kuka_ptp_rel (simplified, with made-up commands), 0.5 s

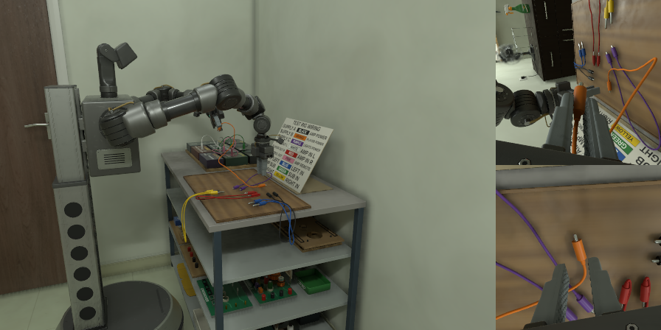R joints 110 7 -128 68 -63 31 -37, 636 -154 78, 0 0 -100, 17 -99 0, 22. L joints 102 49 -99 107 -24 34 156, 527 102 244, -2 -90 -43, 29 41 -87, 12. Torso joints 633. Base. Camera 39 -1516 501, 35 90 -26, 93 -36 0

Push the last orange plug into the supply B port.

R: PTP_REL {A1 -5.69, A2 -1.55, A3 0.74, A4 -6.51, A5 -0.30, A6 -2.44, A7 -5.61}
L: PTP_REL {A1 -0.05, A2 0.05, A3 -0.02, A4 0.17, A5 0.03, A6 -0.16, A7 -0.04}
L: GRIP(0.0)
SET_torso({t1 1.0})
